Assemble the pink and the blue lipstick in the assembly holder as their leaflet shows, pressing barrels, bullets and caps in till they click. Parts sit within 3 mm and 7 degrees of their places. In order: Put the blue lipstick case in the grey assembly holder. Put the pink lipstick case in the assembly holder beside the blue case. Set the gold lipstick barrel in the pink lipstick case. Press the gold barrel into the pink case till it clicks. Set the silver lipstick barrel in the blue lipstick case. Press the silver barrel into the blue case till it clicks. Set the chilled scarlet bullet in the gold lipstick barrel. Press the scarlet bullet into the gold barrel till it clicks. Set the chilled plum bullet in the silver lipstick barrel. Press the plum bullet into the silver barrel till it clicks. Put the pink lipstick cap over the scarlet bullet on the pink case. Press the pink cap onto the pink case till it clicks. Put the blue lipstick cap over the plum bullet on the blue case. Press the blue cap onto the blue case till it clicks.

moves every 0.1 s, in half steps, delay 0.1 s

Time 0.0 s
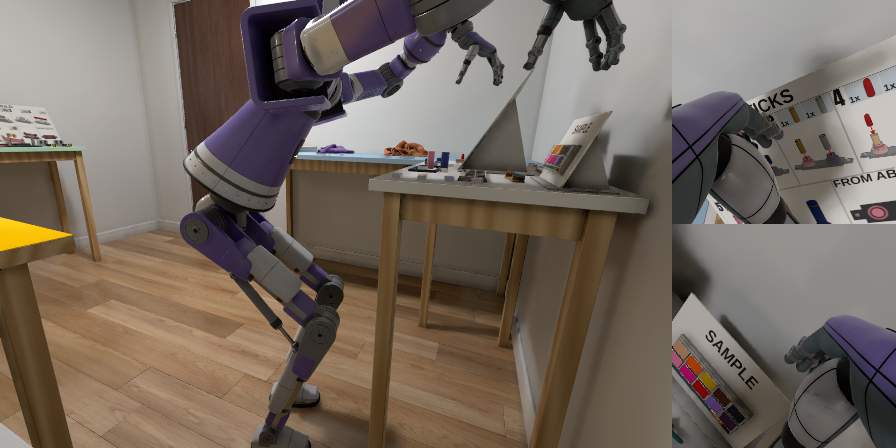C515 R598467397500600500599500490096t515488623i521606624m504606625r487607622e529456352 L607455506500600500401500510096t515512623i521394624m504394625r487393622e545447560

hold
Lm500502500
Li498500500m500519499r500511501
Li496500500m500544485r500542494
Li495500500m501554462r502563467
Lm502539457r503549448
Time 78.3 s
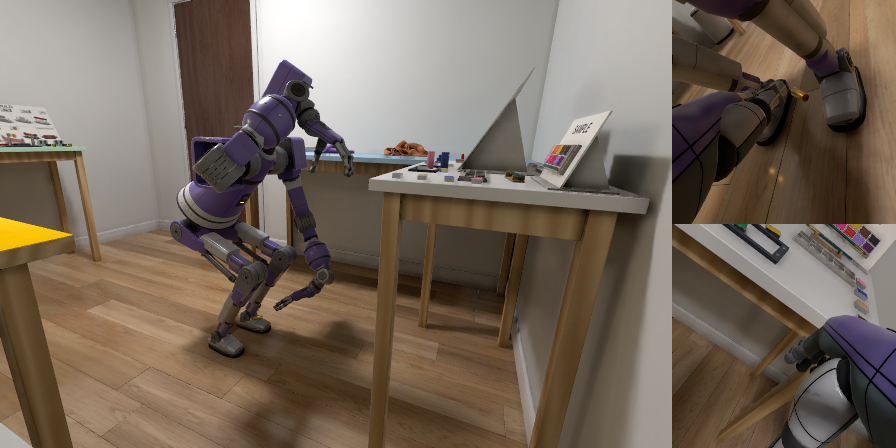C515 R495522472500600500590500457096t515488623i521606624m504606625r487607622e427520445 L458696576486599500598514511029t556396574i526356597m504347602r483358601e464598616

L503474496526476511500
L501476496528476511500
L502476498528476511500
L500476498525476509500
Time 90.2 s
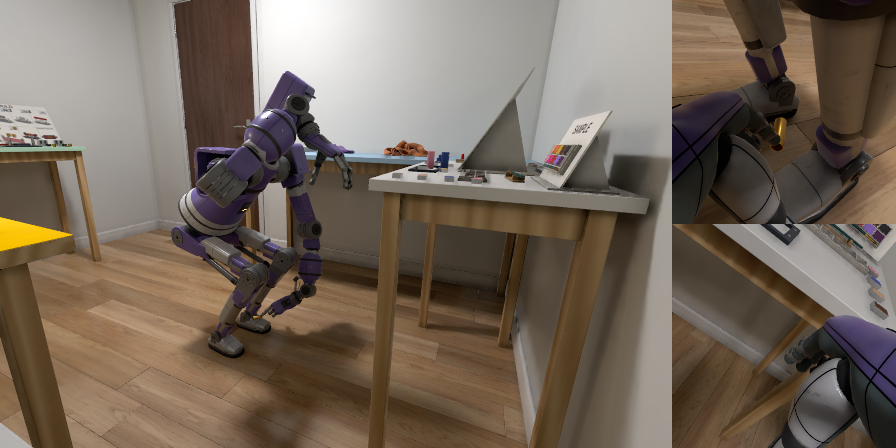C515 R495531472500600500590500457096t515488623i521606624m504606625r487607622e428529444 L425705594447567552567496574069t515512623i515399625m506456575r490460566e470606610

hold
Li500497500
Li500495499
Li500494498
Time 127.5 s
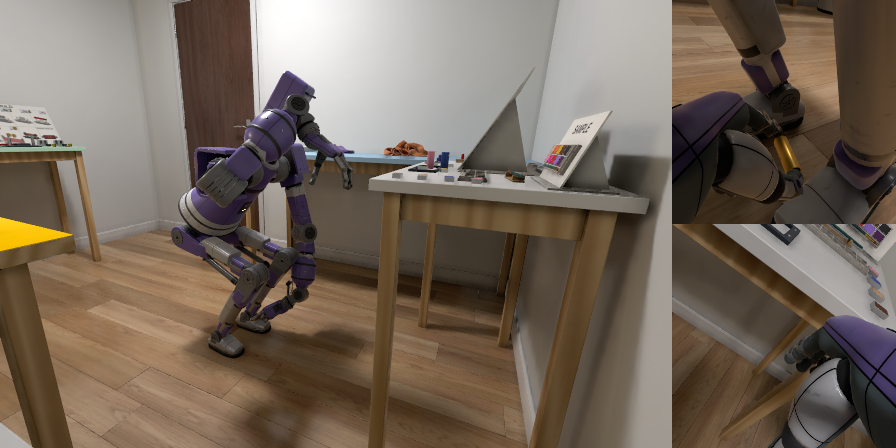C515 R495531472500600500590500457096t515488623i521606624m504606625r487607622e428529444 L417709586451572548570500571015t522454622i521392623m506456575r490460566e465607601

Lt501495498
Lt501495498
hold
Lt500496498
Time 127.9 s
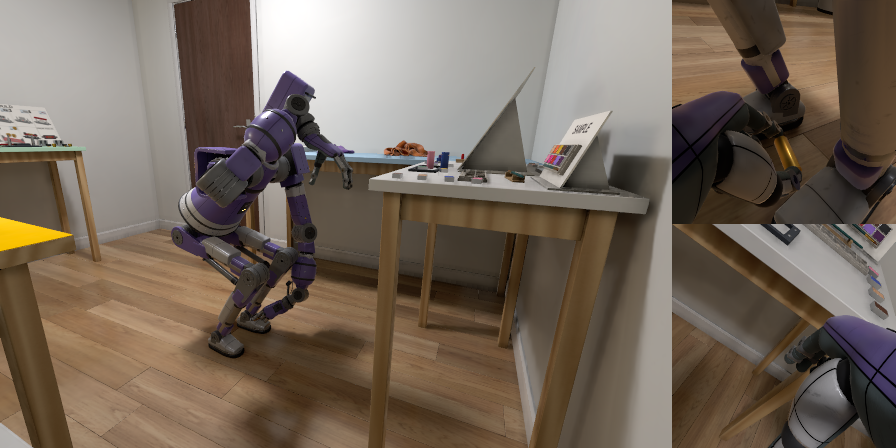C515 R495531472500600500590500457096t515488623i521606624m504606625r487607622e428529444 L417709586451572548570500571011t523450620i521393624m506456575r490460566e465607601

Lt498496498
Lt499497498i501498499
Lt501499499
Lt501501500
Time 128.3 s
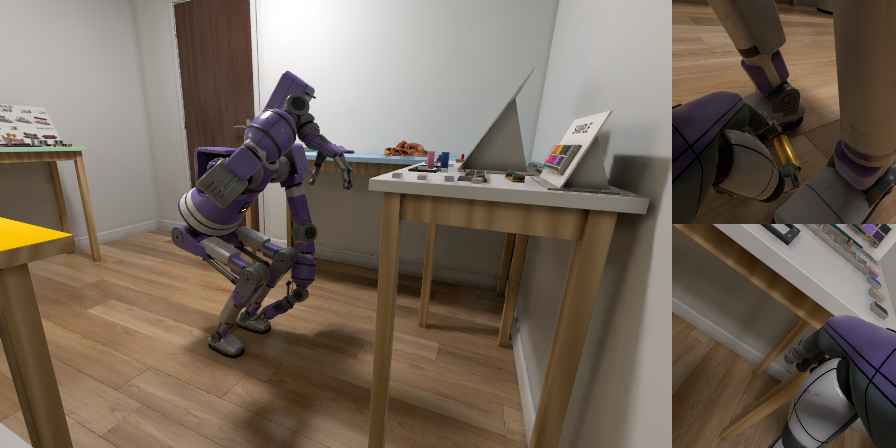C515 R495531472500600500590500457096t515488623i521606624m504606625r487607622e428529444 L417709586451572548570500571008t522447619i522392623m506456575r490460566e465607601

Lt500503501
Lt500503501
hold
Lt503501500i501500500
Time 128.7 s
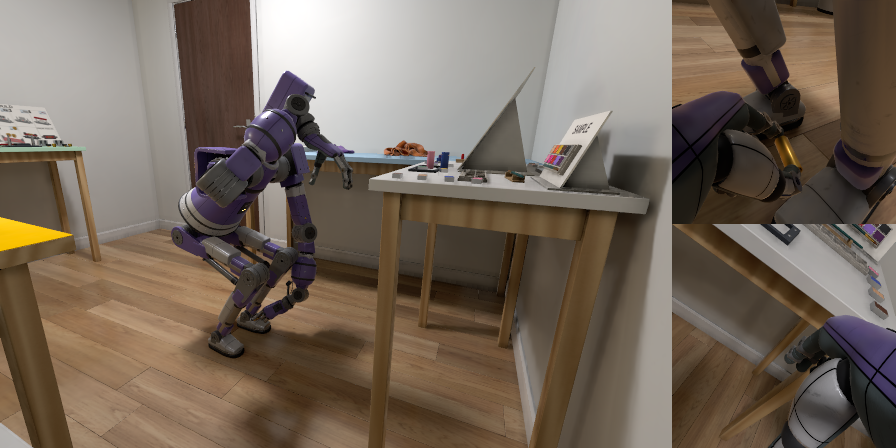C515 R495531472500600500590500457096t515488623i521606624m504606625r487607622e428529444 L417709586451572548570500571010t523450619i522393624m506456575r490460566e465607601

Li500499499
L502500500t502501500i500498499
L506496499i500497499
L510492497
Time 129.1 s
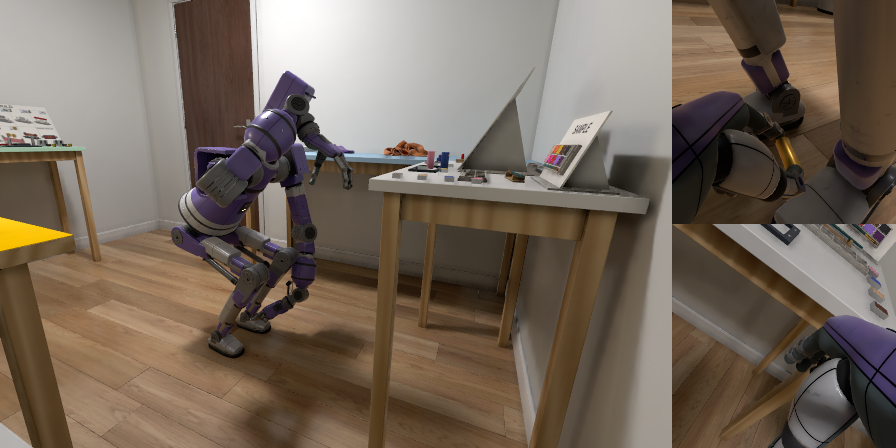C515 R495531472500600500590500457096t515488623i521606624m504606625r487607622e428529444 L417708586451572548570500571011t525452619i522394624m506456575r490460566e466607601

L518492496
L524494495t500499500
L528494499
L530496500
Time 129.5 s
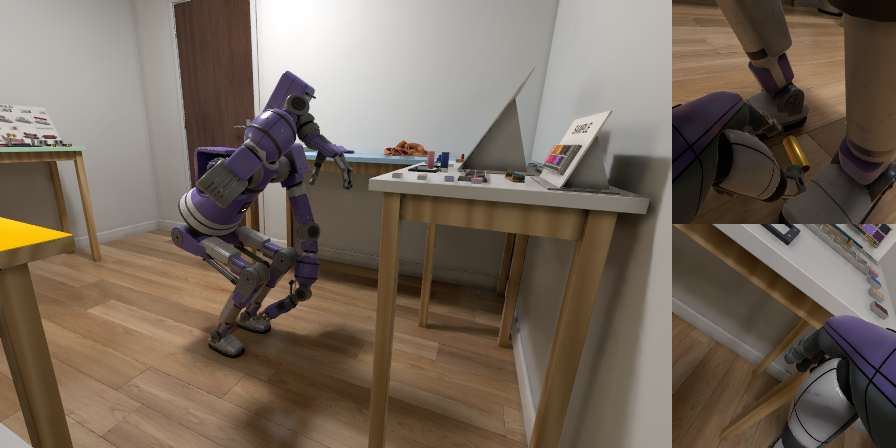C515 R495531472500600500590500457096t515488623i521606624m504606625r487607622e428529444 L421707585451572548570500571012t525451619i523391623m506456575r490460566e468606602

L532498498
L530498498t500501500
L526498499e513496490
L522498499
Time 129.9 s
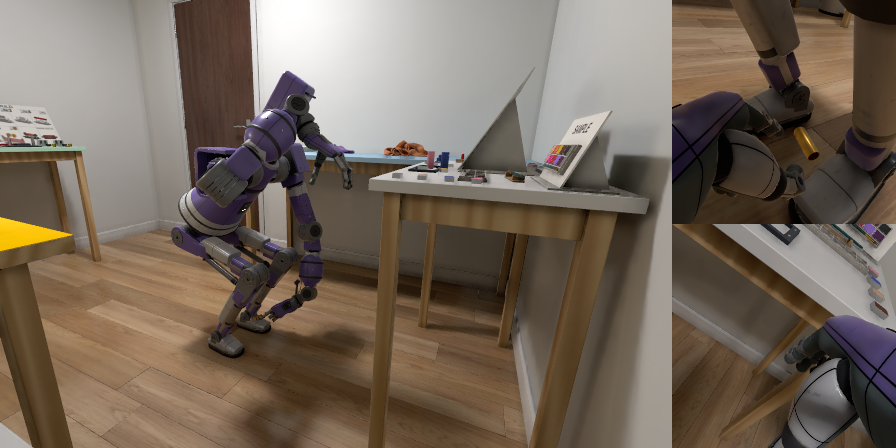C515 R495531472500600500590500457096t515488623i521606624m504606625r487607622e428529444 L428706585451572548570500571012t525451619i523391623m506456575r490460566e471606602

L512498499
hold
Lt500499500
hold
L498500500t501497499
L484500500500496500500
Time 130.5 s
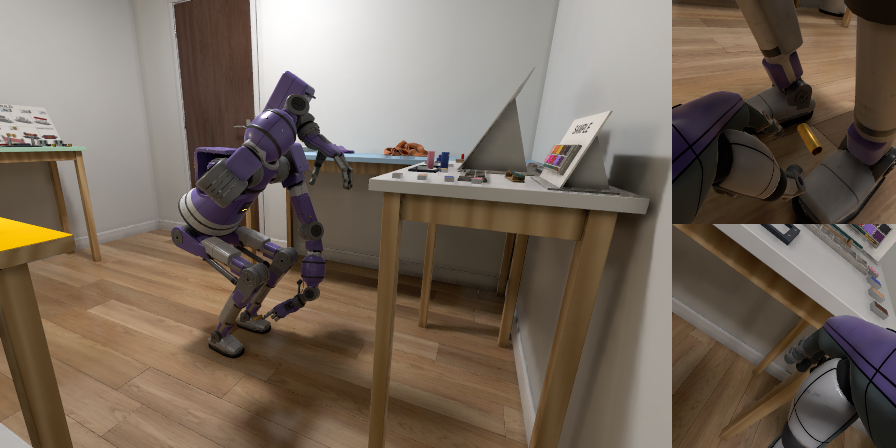C515 R495531472500600500590500457096t515488623i521606624m504606625r487607622e428529444 L430706585451572548570500571012t525451619i523391623m506456575r490460566e473605601

L470498500500492502500
L466498498500492502500
L468498500502494500500
L480500500
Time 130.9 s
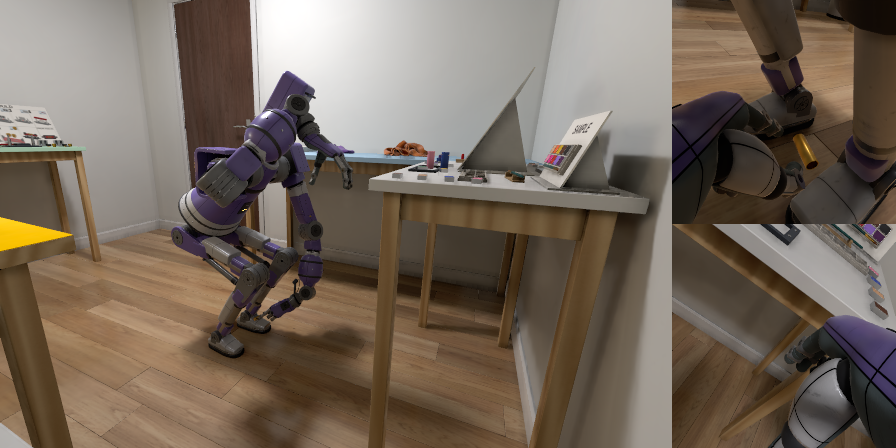C515 R495531472500600500590500457096t515488623i521606624m504606625r487607622e428529444 L424706585448572546567501574010t526449619i523391623m506456575r490460566e472605603

L494500501500498500500
hold
hold
Lt500502500i499500500
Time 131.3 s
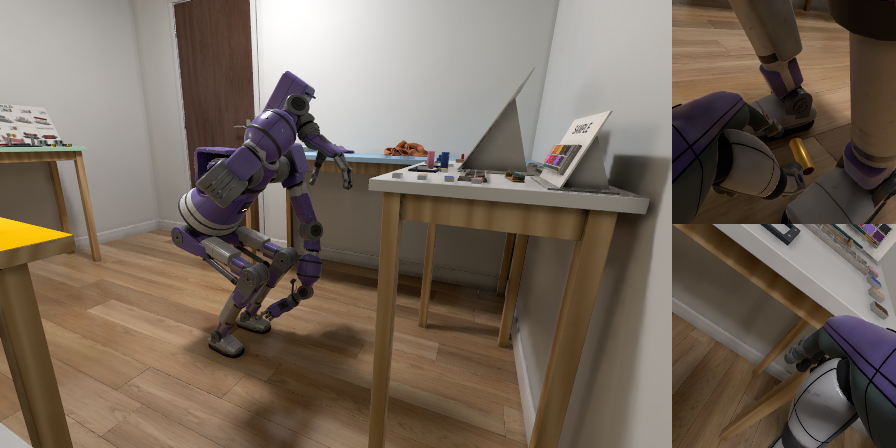C515 R495531472500600500590500457096t515488623i521606624m504606625r487607622e428529444 L422706585447572546566500575010t526449619i523391623m506456575r490460566e472605605

Lt499508502
hold
hold
Lt500503501
Lt500501500
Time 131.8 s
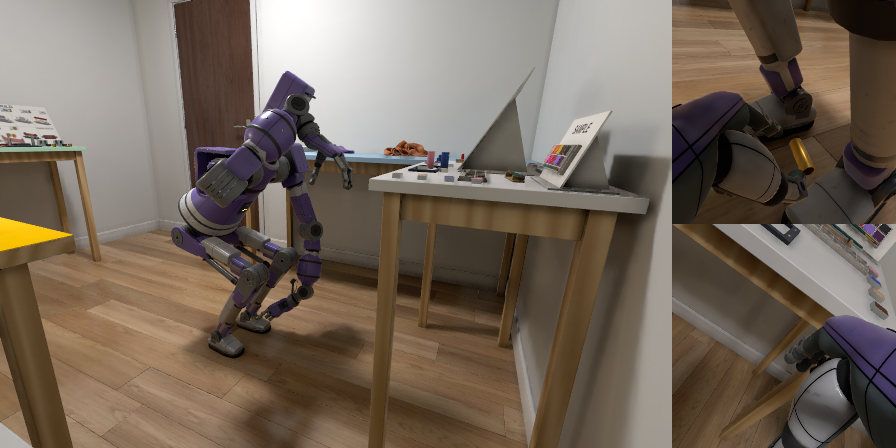C515 R495531472500600500590500457096t515488623i521606624m504606625r487607622e428529444 L422706585447572546566500575018t525457621i522391623m506456575r490460566e472605605

hold
Lt500501501
Lt500503502
Lt500503503
hold
Lt500502501
L498502500498502498500
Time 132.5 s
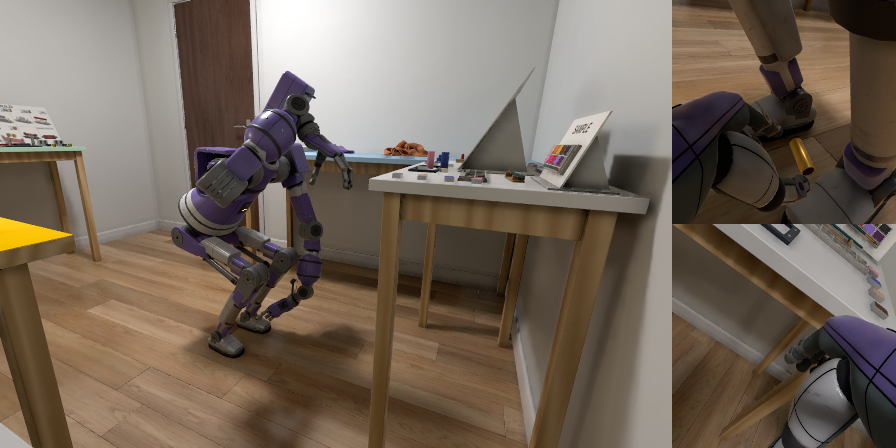C515 R495531472500600500590500457096t515488623i521606624m504606625r487607622e428529444 L422706585447572546566500575022t525461624i522391623m506456575r490460566e472605605

L490504501493506495500
L482506502489512493500
L478508501489512493500
L477510497491508495500
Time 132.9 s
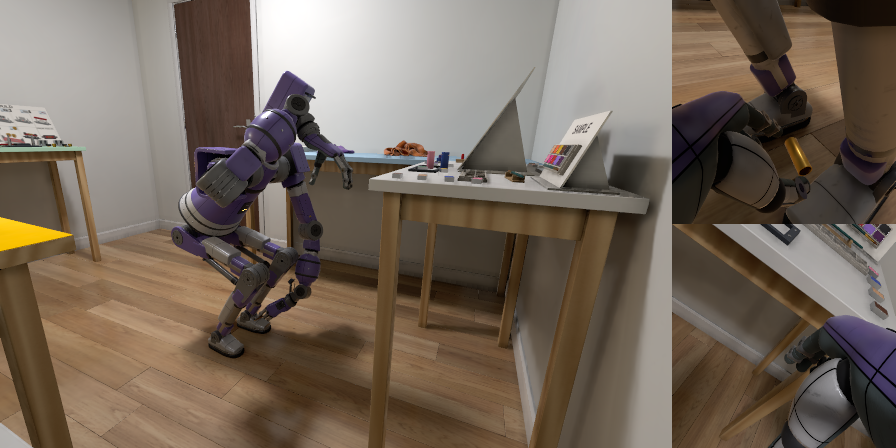C515 R495531472500600500590500457096t515488623i521606624m504606625r487607622e428529444 L420707585453576545570502571023t525462624i522391623m506456575r490460566e472605605

L484508498496504497500
L492506499
hold
L500500500
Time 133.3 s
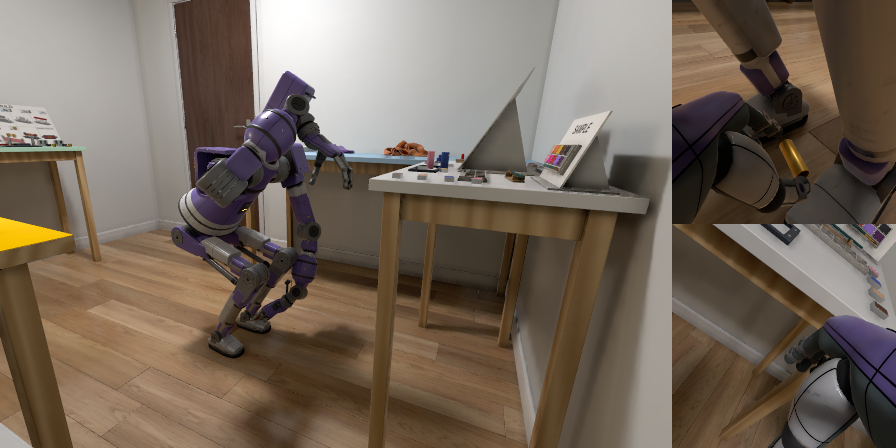C515 R495531472500600500590500457096t515488623i521606624m504606625r487607622e428529444 L417709585456578544572502569023t525462624i522391623m506456575r490460566e469606604

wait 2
L500500502502502500500
L500500504504502498500
L503500506505502495500
L503500508505502495500
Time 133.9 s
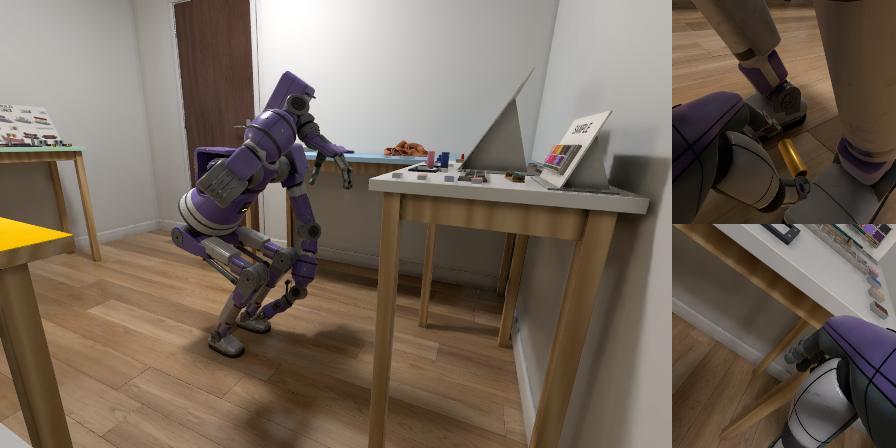C515 R495531472500600500590500457096t515488623i521606624m504606625r487607622e428529444 L417709585457578546573500568023t525462624i522391623m506456575r490460566e470606604

L505500507
L507500505
L506500503
L506500503
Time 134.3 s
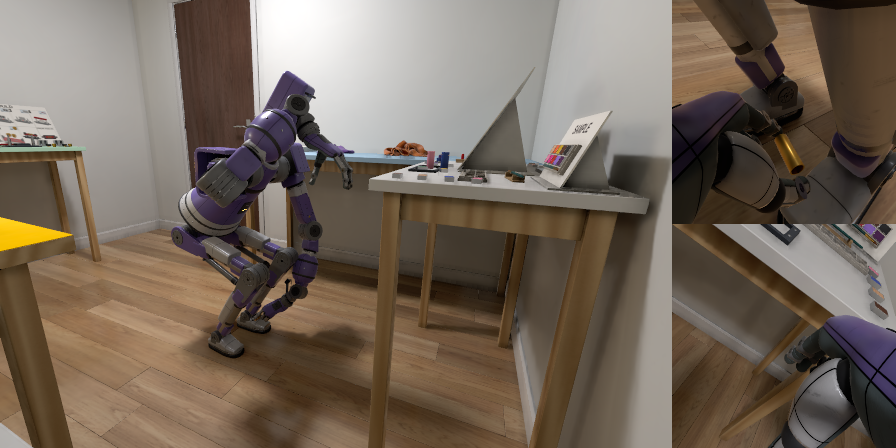C515 R495531472500600500590500457096t515488623i521606624m504606625r487607622e428529444 L419709587459578547573498568023t525462624i522391623m506456575r490460566e471606605

L508500503
L508500501
L508500501
L508500501
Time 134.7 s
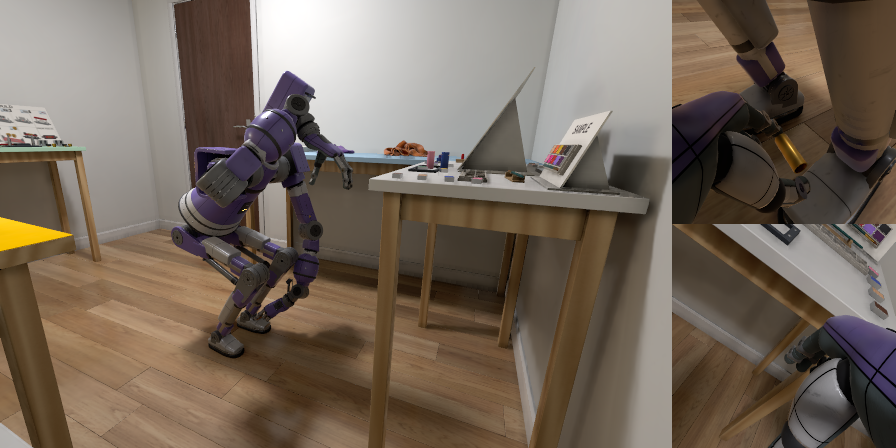C515 R495531472500600500590500457096t515488623i521606624m504606625r487607622e428529444 L420709587459578547573498568023t525462624i522391623m506456575r490460566e472605605

hold
hold
hold
L500502502
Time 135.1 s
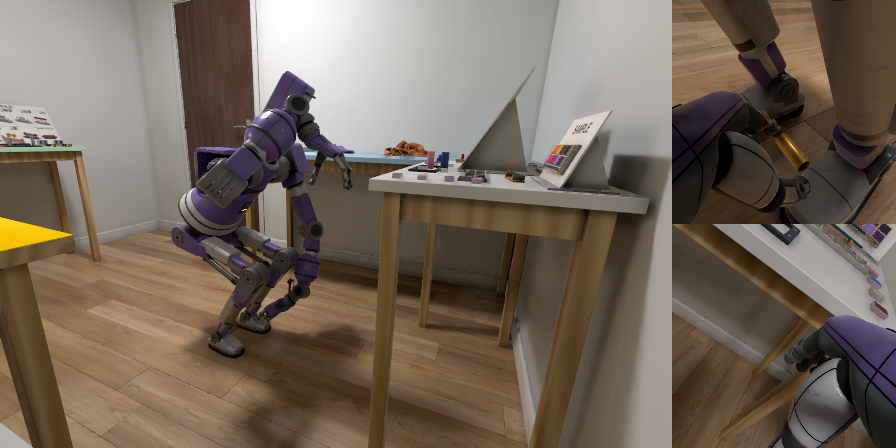C515 R495531472500600500590500457096t515488623i521606624m504606625r487607622e428529444 L421709587459578547573498568023t525462624i522391623m506456575r490460566e472605605

L499502506502500502500
L497500508
L497500508500498500500
L499500512500494500500
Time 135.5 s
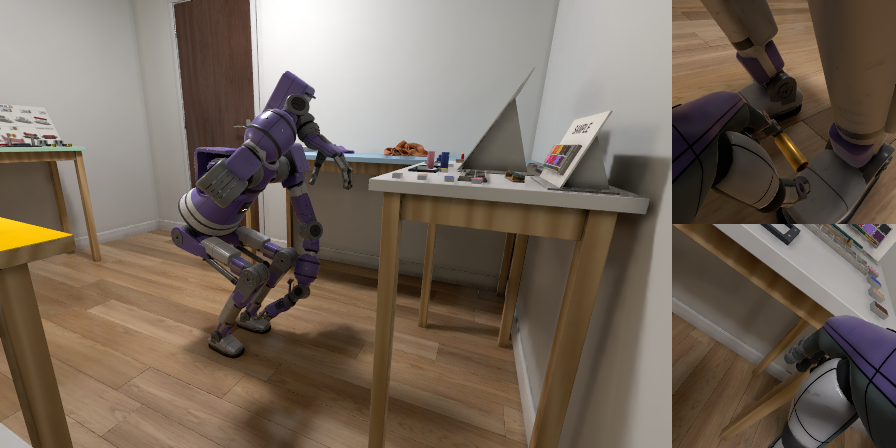C515 R495531472500600500590500457096t515488623i521606624m504606625r487607622e428529444 L421709589458577548573498568023t525462624i522391623m506456575r490460566e471605605

L502500514500490500500
L504500518500486500500
L506500517500486500500
L508500517500484500500
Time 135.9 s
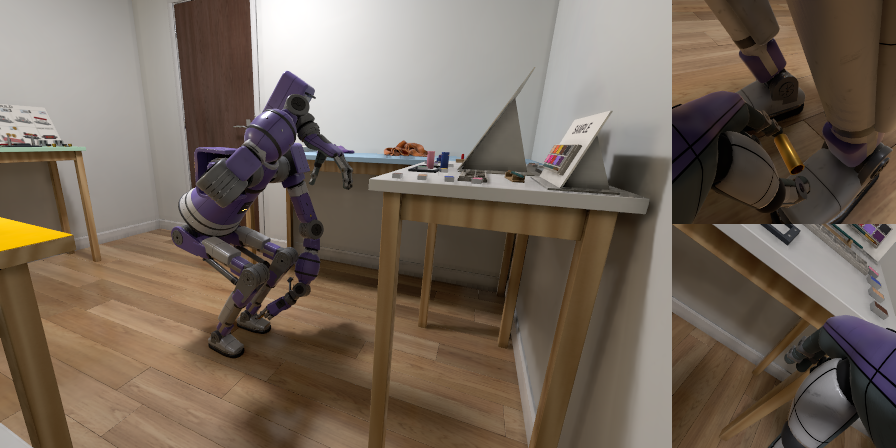C515 R495531472500600500590500457096t515488623i521606624m504606625r487607622e428529444 L421709592454577544567498574023t525462624i522391623m506456575r490460566e472605612

L508500517500484500500
L506500517500484500500
L506500517500484500500
L506500517500484500500
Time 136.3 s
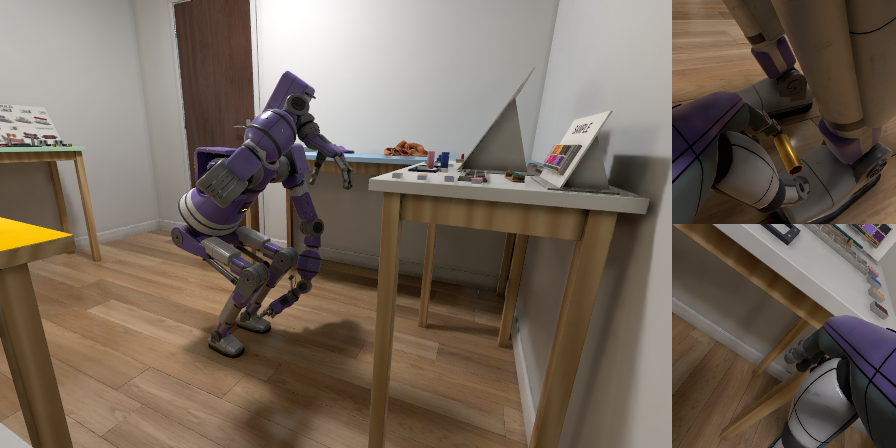C515 R495531472500600500590500457096t515488623i521606624m504606625r487607622e428529444 L422709595450577539559497580023t525462624i522391623m506456575r490460566e472604617

L504500514500488500500
L503500508500492500500
hold
L500500502
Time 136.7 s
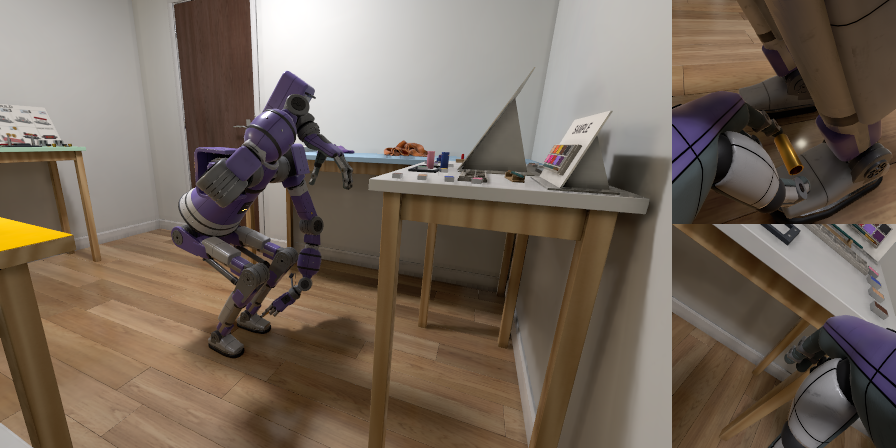C515 R495531472500600500590500457096t515488623i521606624m504606625r487607622e428529444 L424709597446577534551497586023t525462624i522391623m506456575r490460566e471604622

hold
hold
hold
hold
L496500497496494502500
